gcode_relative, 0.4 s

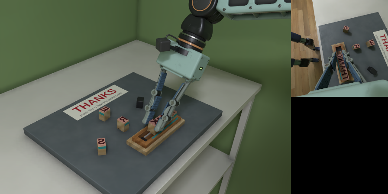R 565 -36 79, -8 47 -88, 94 32 9, 23. Camera 122 300 493, 70 -48 -54, -54 -84 6

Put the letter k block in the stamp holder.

G91 G1 X4.7 Y-2.8 Z-4.6 A-1.2 B3.5 C-0.1 S0.2
